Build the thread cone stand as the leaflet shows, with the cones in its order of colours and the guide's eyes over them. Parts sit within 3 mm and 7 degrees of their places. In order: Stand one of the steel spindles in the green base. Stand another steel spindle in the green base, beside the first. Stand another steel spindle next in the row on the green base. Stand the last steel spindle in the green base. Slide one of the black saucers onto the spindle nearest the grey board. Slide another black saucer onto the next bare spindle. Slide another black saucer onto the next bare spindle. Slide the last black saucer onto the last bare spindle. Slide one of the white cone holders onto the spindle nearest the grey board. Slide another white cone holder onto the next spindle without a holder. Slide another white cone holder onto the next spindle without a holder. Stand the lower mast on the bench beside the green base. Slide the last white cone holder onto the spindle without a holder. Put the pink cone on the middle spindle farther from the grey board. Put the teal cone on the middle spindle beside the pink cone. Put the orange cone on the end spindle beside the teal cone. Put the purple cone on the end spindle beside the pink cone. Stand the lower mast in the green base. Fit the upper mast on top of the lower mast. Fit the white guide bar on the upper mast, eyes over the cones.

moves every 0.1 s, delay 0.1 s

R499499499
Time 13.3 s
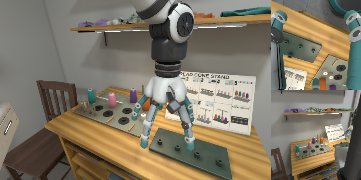C525 R515564318500600500448500585158t500410647i585472647m553573647r447573647l415472647e447435280

R497500495500502500500
R493501489500505500500
R491502484500506500500
R491501484500507500500
R493501488500505500500
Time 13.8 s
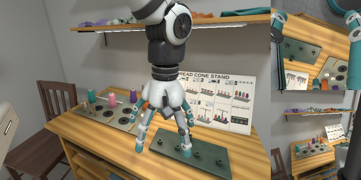C525 R512564314500600500454500589158t500410647i585472647m553573647r447573647l415472647e445434278

R496500494
hold
R500499499
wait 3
R499498498
hold
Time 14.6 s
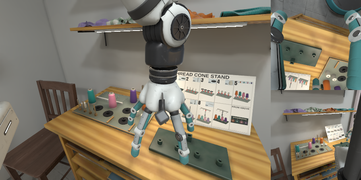C525 R511565312500600500457500590158t500410647i585472647m553573647r447573647l415472647e444433277

hold
hold
B501500501
B504499508
B509499522
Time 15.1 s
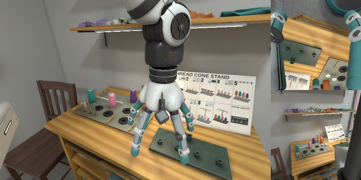C525 R511564312500600500457500590158t500410647i585472647m553573647r447573647l415472647e444433277

B516498536
B522497549
B527497559
R501500499 B530497568
B533497573
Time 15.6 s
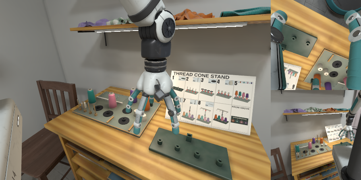C525 R510564334500600500442500582158t500410647i585472647m553573647r447573647l415472647e449433287

B533497574
B532497573
B530497569
B528497562
B523498551
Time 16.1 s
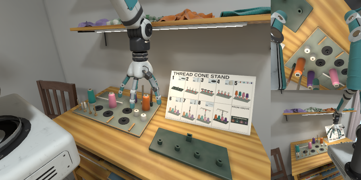C525 R499564369500600499422500563158t500410647i585472647m553573647r447573647l415472647e453433307

B517498539
B511499526
B505499512
hold
hold
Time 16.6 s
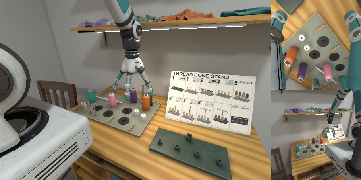C525 R493564381500600499416500555158t500410647i585472647m553573647r447573647l415472647e453433317

hold
hold
hold
R500503499e500504500
R500511498e500512500
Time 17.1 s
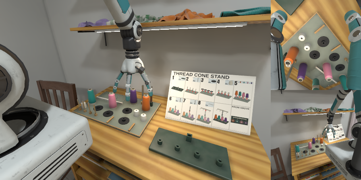C525 R493565381500600500416500555158t500410647i585472647m553573647r447573647l415472647e453433317

R500519498e500519500
R500524498e501522502
R500524499e501522502
R500522499e501521501
R500519499e500520500
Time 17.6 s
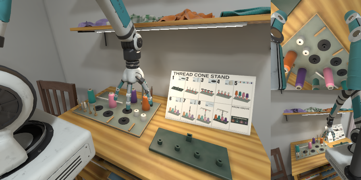C525 R493576381500600500416500555158t500410647i585472647m553573647r447573647l415472647e454443318

R500516498e499519498
R500510498e498516496
hold
hold
hold
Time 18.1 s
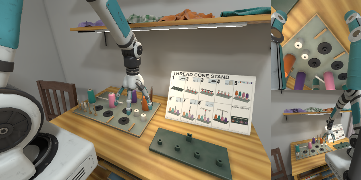C525 R493582381500600500416500555158t500410647i585472647m553573647r447573647l415472647e453451316

hold
hold
Ri502500499l498500499
Ri509497496l491497496
Ri513496493l487496493
Ri516495490l484495490
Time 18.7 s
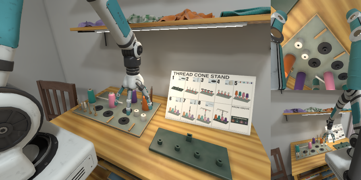C525 R493582381500600500416500555158t500410647i591471645m553573647r447573647l409471645e453451317

Ri513496492l487496492
Ri512496491l488496491
Ri509497493l491497493
Ri507497494l493497494
hold
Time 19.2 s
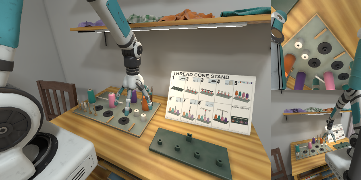C525 R493582381500600500416500555158t500410647i609465632m553573647r447573647l391465632e453451317

R494500502500501500500t500503500i502499498m498497500r502497500l498499498
R484500507500503500500t500507500m496494500r504494500
R473501512500504500500t500510500m495492500r505492500
R465502516500505500500t500510500m494492500r506492500
R462502518501506500500t500509500m494492500r506492500
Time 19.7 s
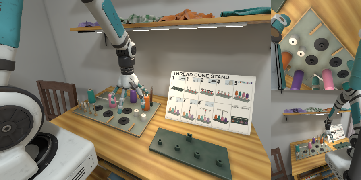C525 R484583385500600499419501559146t500419647i612463629m548565647r452565647l388463629e451451318

R461502518501506500500t500507500m494492500r506492500
R461502517500506501500t500505500m494491500r506491500
R461502518500506501500t500505500m494491500r506491500
R462502518501506500500t500506500m493491500r507491500
R462502517501506500500t500507500m493491500r507491500
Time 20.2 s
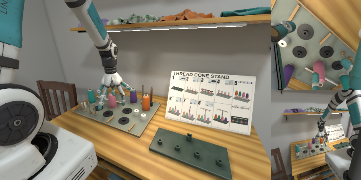C525 R463584395501600499426501568117t500430647i613463629m538552647r462552647l387463629e445452323

R462501517500506501500t500508500m493491500r507491500
R461502518500506501500t500508500m493491500r507491500
R461502518501506501500t500508500m493491500r507491500
R462502518501506501500t500508500m493491500r507491500
R462502518500506501500t500509500m493491500r507491500
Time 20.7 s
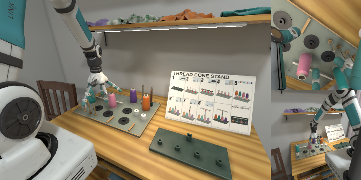C525 R442586406501600500435501576086t500442647i613463629m528539647r472539647l387463629e438455329

R462502517500506500500t500510500m493490500r507490500
R461502517501506500500t500510500m493490500r507490500
R461502518501506501500t500511499m493490499r507490499
R462501518501506501500t500511499m493490499r507491499
R462501518500506501500t500511500m497495500r503495500
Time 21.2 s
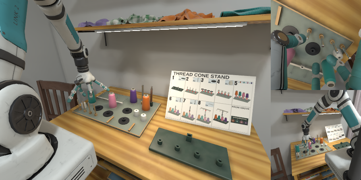C525 R421587416500600500444500583052t500458647i613463629m518525647r482525647l387463629e431459337

R462502518500506500500t500511500m497496500r503496500
R462502518501506500500t500511500m498497500r502497500
R464502516501505501500t500510500
R469501513500504501500t500507497i498501502m495493497r505493497l502501502
R479500509500503500500t500501500i500501500m500499500r501499500l500501500
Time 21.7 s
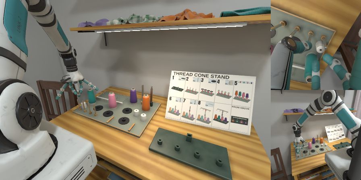C525 R401589426500600500453500588031t500475647i613463629m514518647r486519647l387463629e422466344

R491499504t500501501
Rt500508497i498500502m496495497r503495497l502500502
Rt500500501i501499499m501502500r499501500l499499499
Rt500499501m501502501
R499504499t500499502i501500499m500501502r500501502
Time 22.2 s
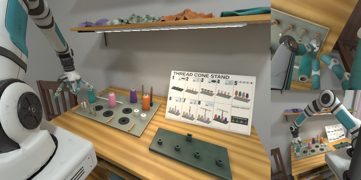C525 R397589428501600500454500589024t500479646i612463630m511516645r489515645l388463630e419468346

R498513500t500504500m498498501r501498501
R497521501t500505500m497496500r502497501
R498525501t500505500m497496500r503496500
R499524500t500505500m497496500r503496500
R500518499t500505500m497496500r503496500
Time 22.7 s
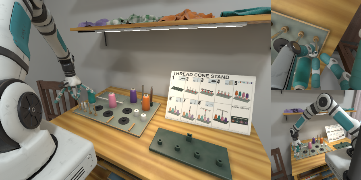C525 R395599428501600500454501589017t500483647i613463629m510513647r490514647l387463629e418473350

R500509498t500505500m497495500r503496500
R500503498t500505500m497495500r503495500
Rt500505500m497495500r504495500
Rt500505500m495494501r504495500
Rt500502499m497497500r502498498
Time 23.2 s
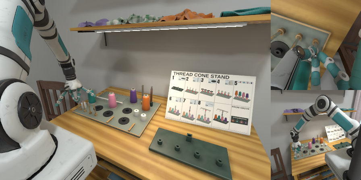C525 R395603428501600500454500589005t500490647i613463629m506508648r493509648l387463629e417475353

Rt500505496i498501502m496495495r504495495l503501503
Rt500509494i494502505m495493492r506493494l506502505
Rt500508495m495494494r505494496l506502505
Rt500506497i494502505m496496496r504495497l506502505
R501495499i494502505l506502505
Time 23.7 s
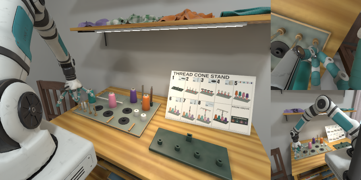C525 R395603428501600500454500589003t500490647i607465634m506507647r494508647l393465633e417475353

R501488499i494502505l506502505
R500479499t500506496i494502504l506502504
R500472498i494502504r504494496l506502504
R506470491500502501500i493502504l506502504
R516472477500504501500i493502504l507502504
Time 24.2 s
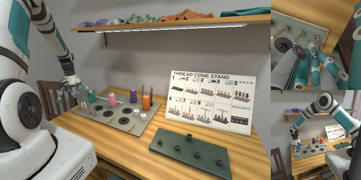C525 R395594428500600500455500589004t500490646i599468640m506507647r493508647l401468640e418471349

R526479466500506500500i493502504l506502503
R534490461500507500500t500507497i494502503
R541498463499507500500t500507496m495495496l504502502
R546500467499507500500t500508496r505493495
R548500470499508500500
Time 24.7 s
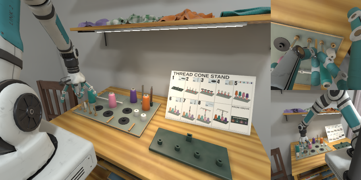C525 R412587411499600500465500594003t500491646i590471645m506507647r493508647l409471644e426459336

R549500471500508500500
R550500472500507499500t500508495m494495496
R550501471500507499500l501500500
R549501471500507499500
R549501471500507499500
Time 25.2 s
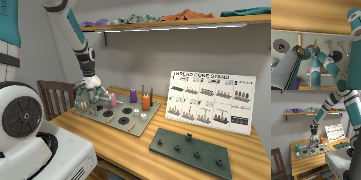C525 R439588396499600500479500598003t500491646i590471645m506507647r493508647l411471645e436453325

R549502472500507499500
R549502472499507500500
R550502473499507500500
R550502472500508499500
R550501472500508499500
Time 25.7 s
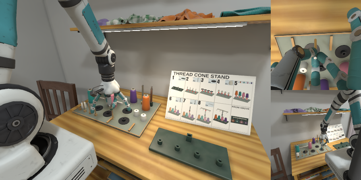C525 R466590381499600500492500600003t500491646i590471645m506507647r493508647l411471645e445450318

R549501472500507499500
R550502472500507499500
R550503472500507499500
R550503473499507499500
R550502473499507499500
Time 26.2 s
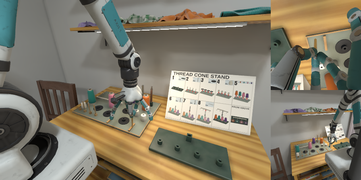C525 R492591367499600500506500600003t500491646i590471645m506507647r493508647l411471645e453450314

R550502473500507499500
R550503472500507499500
R545503475500507499500r506492495
R537503480499506499500
R524502487
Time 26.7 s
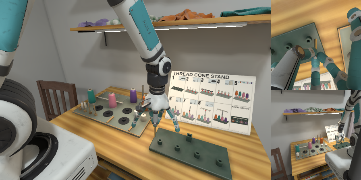C525 R517593353499600500519500598003t500491646i590471645m506507647r493508647l411471645e465453312

R511501494500501499500
hold
hold
hold
hold
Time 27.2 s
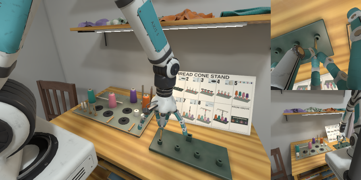C525 R522594351500600500520500598003t500491646i590471645m506507647r493508647l411471645e468454312

hold
R499499500
hold
R499499499
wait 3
R498501500501500498500
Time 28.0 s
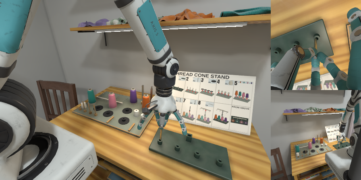C525 R522594351500600500520500598003t500491646i590471645m506507647r493508647l411471645e468454312

R497503500502500497500
R497504500502500497500t499507496r507492494
R499504499
R499505499
R500505499
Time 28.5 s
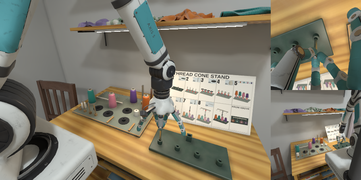C525 R521595351504600502520497598003t500491646i590471645m506507647r493508647l411471645e467454312

R500505499
R500505499
R499505499
R499505499
R500505499
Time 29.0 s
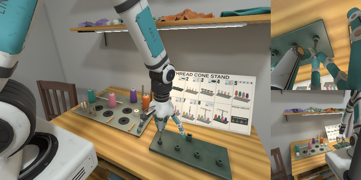C525 R521599351504600502520497598003t500491646i590471645m506507647r493508647l411471645e469455313

R500504499
hold
hold
hold
Rt500504498m497497498r503496497
R500500499t500501500m500499500r500499500
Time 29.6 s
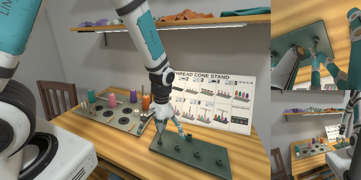C525 R521601351504600502520497598003t500491646i590471645m506507647r493508647l411471645e470456314

Rt500499500m500501500r500501500
R500498499m500501500r500501500
Rt500499499m500501499r500501499
R499497499t500499499i502500499m501502499r499501499l498499499
R499493499t500495499i503499499m503505499r497504499l497499499
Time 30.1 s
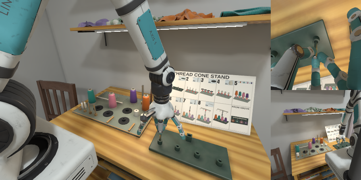C525 R521600351504600502520497598007t500489646i590471645m507508647r492510647l411471645e470456314

R499487499t500491500i512496493m505507500r495507499l487496493
R500481499t500490501i513495492m506508501r495508500l484495490
R499475500i513496491l485495490
R494475504500502501500i512496491l489496492
R488478509500503501500i509497493m501502500l492497494
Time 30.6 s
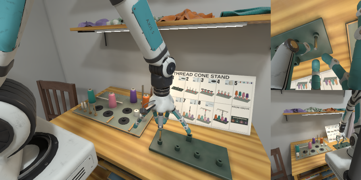C525 R521591352504600502521497598028t500478647i605466636m513517647r487518646l394466635e465453310

R487484511500503500500i506498495
R489489509500503500500
R493495504l498500498
R498498501
Rl497499497
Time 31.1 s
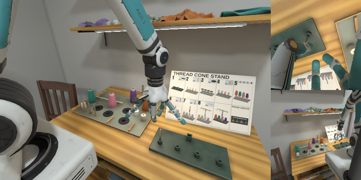C525 R515585356503600502525497597029t500478647i612464630m513518647r487519647l389464631e459450308

hold
hold
B504502502
B509504504
B510504504
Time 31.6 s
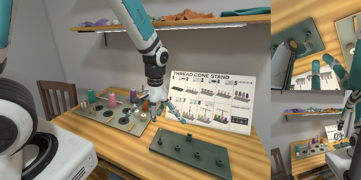C525 R515585357503600502525497597029t500478647i612464630m513518647r487519647l388464630e459450309

hold
hold
hold
hold
hold
